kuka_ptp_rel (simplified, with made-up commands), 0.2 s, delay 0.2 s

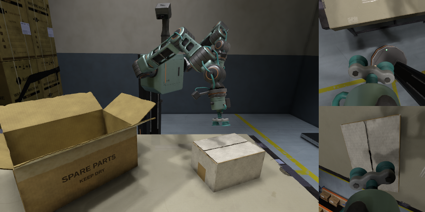R joints 122 -3 -40 69 -37 -31 -60, 704 -420 188, 31 -15 -94, -89 29 -34, 40. L joints 139 12 62 104 41 -37 124, 477 -20 288, 6 -30 -95, -94 -33 4, 40. Torso joints 729. Camera 950 -1019 459, -65 69 -31, 73 68 1

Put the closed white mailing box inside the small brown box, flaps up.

R: PTP_REL {A1 -0.64, A2 0.75, A3 0.92, A4 -1.64, A5 0.30, A6 -1.30, A7 1.16}
